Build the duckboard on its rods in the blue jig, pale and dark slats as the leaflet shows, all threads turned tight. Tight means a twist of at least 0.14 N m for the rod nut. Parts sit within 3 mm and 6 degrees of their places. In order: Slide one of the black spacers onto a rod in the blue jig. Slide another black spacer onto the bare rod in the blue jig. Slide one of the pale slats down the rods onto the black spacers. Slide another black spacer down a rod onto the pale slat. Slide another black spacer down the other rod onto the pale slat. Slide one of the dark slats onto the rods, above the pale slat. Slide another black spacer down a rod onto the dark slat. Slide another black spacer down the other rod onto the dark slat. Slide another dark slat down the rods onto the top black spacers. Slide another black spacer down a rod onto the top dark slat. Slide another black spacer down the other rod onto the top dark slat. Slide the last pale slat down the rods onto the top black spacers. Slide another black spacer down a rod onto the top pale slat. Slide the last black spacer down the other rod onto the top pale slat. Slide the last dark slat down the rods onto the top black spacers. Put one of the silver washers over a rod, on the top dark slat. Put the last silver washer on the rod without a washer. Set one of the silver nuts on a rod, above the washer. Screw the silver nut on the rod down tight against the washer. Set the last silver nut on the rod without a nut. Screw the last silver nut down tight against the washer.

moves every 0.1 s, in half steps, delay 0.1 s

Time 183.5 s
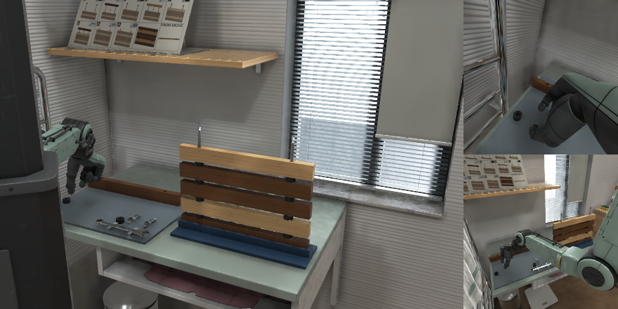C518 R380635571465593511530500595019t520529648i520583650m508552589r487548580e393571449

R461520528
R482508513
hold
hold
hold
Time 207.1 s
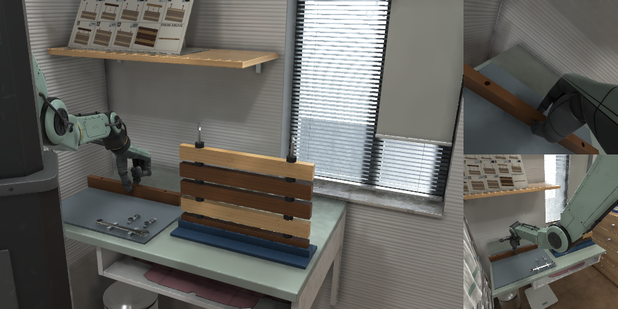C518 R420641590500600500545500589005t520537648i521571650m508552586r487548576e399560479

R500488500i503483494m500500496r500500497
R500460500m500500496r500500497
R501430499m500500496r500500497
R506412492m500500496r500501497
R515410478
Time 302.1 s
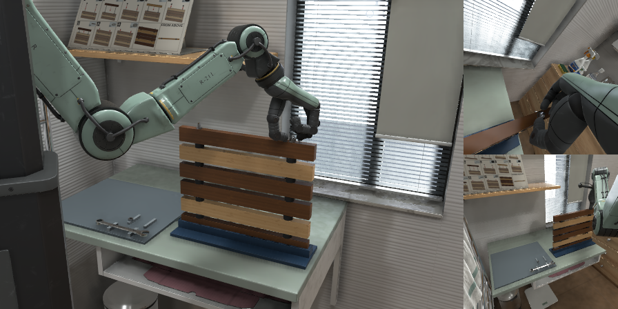C518 R535577503500600499594500533010t522536629i523577631m508553589r487548580e439558455

R501500501501434501500
R501500501501434501500
R501500501501434501500
R500498503501434501500
R499498501501438501500
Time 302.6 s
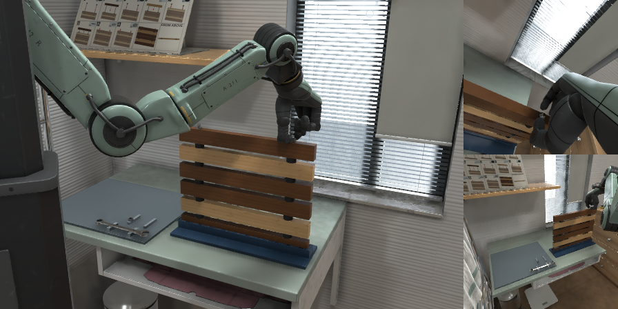C518 R536578504501600499551501586010t522536629i523577631m508553589r487548580e449553450

R499498501501452501500
R500500500501468501500
R500500500501484501500
hold
hold
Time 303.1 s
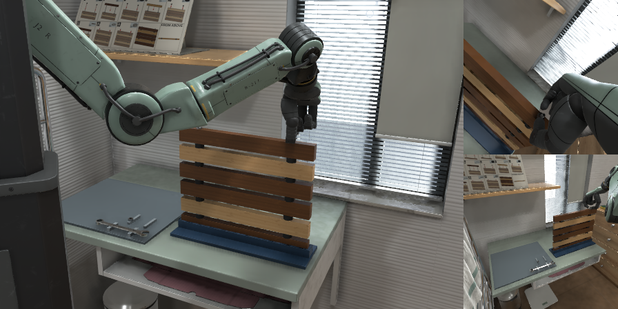C518 R535578504500600500526500597010t522536629i523577631m508553589r487548580e455549450

R500498500500500500500
Rt500501500i501497500
R501498501t500504500i501494500
R503498500
R503498500i501494499
Rt500502500i501494500
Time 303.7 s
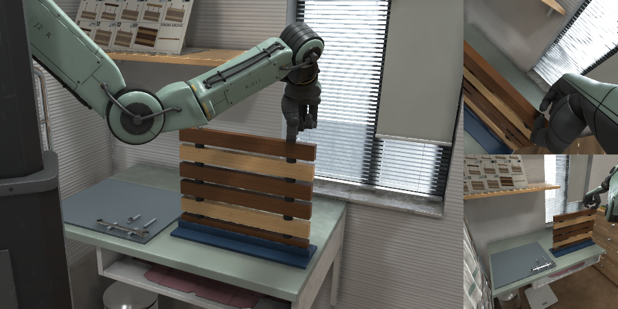C518 R536577504500600499526501597004t523539629i524572631m508553589r487548580e455548450

Ri501495500
Rt500498500i500495500
Rt500503498i500497498
Rm500500498r500501498
R500500500500508500500t500506498i500496498m500500497r500501497
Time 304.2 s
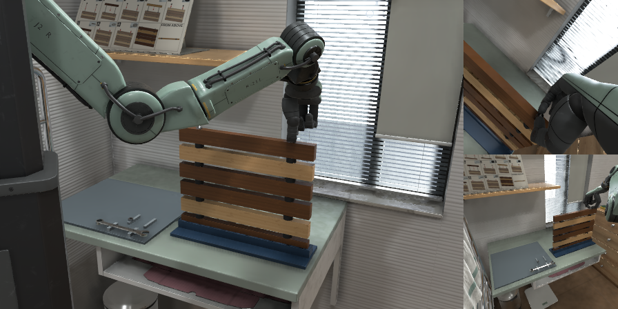C518 R536577504500600500526500597001t522539629i525566631m508553589r487548580e455548450

R500500500500514500500
R499500499500510500500m500500498r500500498
Rt501506498i501494497m500500498r500500498
Ri501494496m500500498
Rt501507497i501493496m500500498r500500498
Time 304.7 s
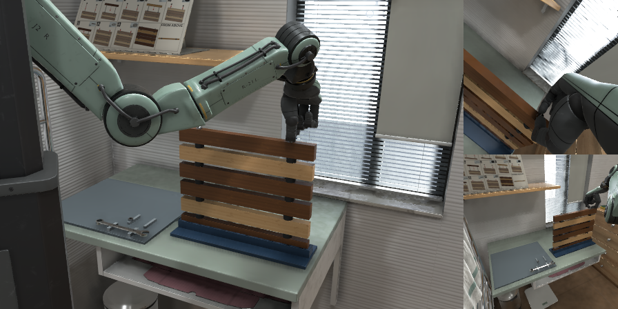C518 R536577504500600500533500595001t522540629i524567631m508553585r487549575e454549450

hold
Rt502508497i502492495m500500498
hold
Rt502509496i502491494r500501499
hold
Rt502510496i502490494m500500499r500501498
hold
Rt502512495i502489493m500500498
hold
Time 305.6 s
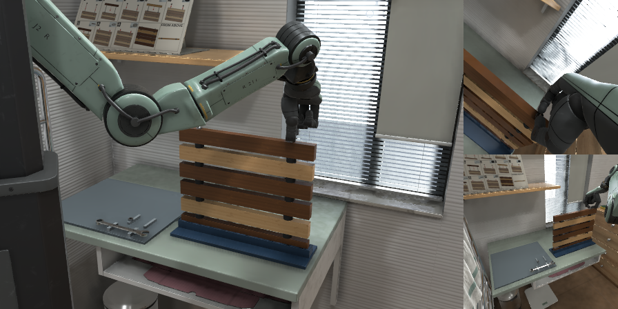C518 R536577504500600500533500595000t523541629i526567631m508553582r487550572e454549450

Rt501512494i501487492m500500498r500500499
hold
Rt501513494i501486492r500500499
Rt502514493i501486491m500500499r500500499
R500502500500502500500
R500502500500514500500t503515493i503485490r500501499
R501502499500528500500
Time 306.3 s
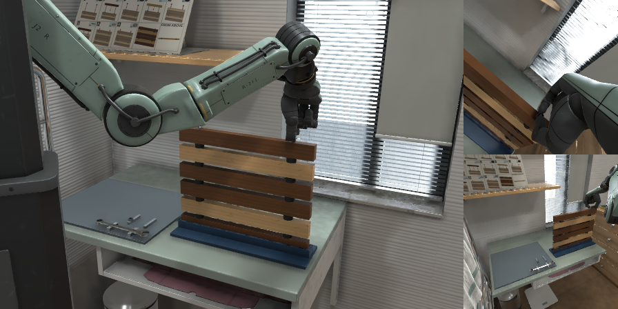C518 R536577504500600500533500594000t521541629i524567632m508553579r487550571e454549450

R501502499499534499500t504517492i504484489m500501499r500501499
R501502499499532499500
R501502499501532499500t504518491i504483488m500501498r500500499
R501502499501532499500
R500502497499532499500t504519491i504482488r500500498
